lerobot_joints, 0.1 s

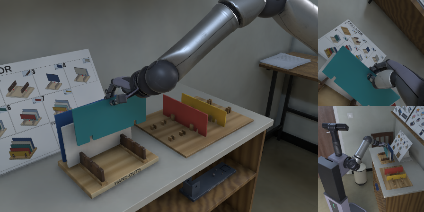R joints 128 3 23 80 80 59 -53, 666 -150 195, 37 -20 -91, 58 -71 40, 0, tips 16 49 97, 21 60 107, 5 59 107, -9 34 56. Torso joints 802. Base. Camera 506 524 524, 5 -90 -44, -100 -6 0
{"j1.pos": 128.0, "j2.pos": 2.7, "j3.pos": 23.2, "j4.pos": 79.7, "j5.pos": 80.1, "j6.pos": 58.5, "j7.pos": -53.2, "grip.pos": 0, "thumb_x.pos": 15.9, "thumb_y.pos": 49.3, "thumb_z.pos": 97.3, "index_x.pos": 21.2, "index_y.pos": 60.1, "index_z.pos": 106.9, "middle_x.pos": 5.4, "middle_y.pos": 59.1, "middle_z.pos": 107.4, "ring_x.pos": -8.5, "ring_y.pos": 33.8, "ring_z.pos": 55.5, "t1.pos": 802.4, "forward.pos": 0.0, "left.pos": 0.0, "turn_left.pos": 0.0}

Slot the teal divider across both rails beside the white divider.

{"j1.pos": 123.3, "j2.pos": 2.1, "j3.pos": 22.5, "j4.pos": 74.7, "j5.pos": 77.0, "j6.pos": 54.5, "j7.pos": -53.6, "grip.pos": 0, "thumb_x.pos": 17.4, "thumb_y.pos": 60.0, "thumb_z.pos": 90.0, "index_x.pos": 20.2, "index_y.pos": 54.4, "index_z.pos": 105.7, "middle_x.pos": 5.1, "middle_y.pos": 53.5, "middle_z.pos": 105.5, "ring_x.pos": -8.8, "ring_y.pos": 33.8, "ring_z.pos": 55.8, "t1.pos": 802.4, "forward.pos": 0.0, "left.pos": 0.0, "turn_left.pos": 0.0}
